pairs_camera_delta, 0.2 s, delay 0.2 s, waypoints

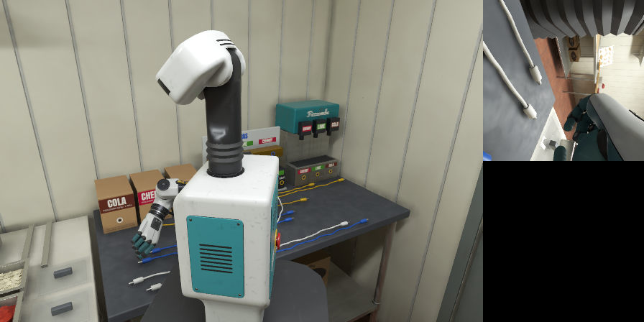R -362 316 1051, -69 73 3, 33 35 -88, 12, tips 18 28 107, 18 66 108, 6 44 74, -10 40 66, -21 39 60. Base. Camera 753, 0 -94 -35

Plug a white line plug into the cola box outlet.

position x=+13 y=+37 z=-26 rotation rx=-1.2 ry=-7.9 rz=-3.1 grip=-1 thumb thumb_x=+1 thumb_y=-2 thumb_z=+0 index index_x=+0 index_y=+1 index_z=+0 middle middle_x=+0 middle_y=+0 middle_z=+0 ring ring_x=+0 ring_y=+0 ring_z=-1 little little_x=+0 little_y=+0 little_z=+0 | base forward=+0 left=+0 turn_left=+0.0
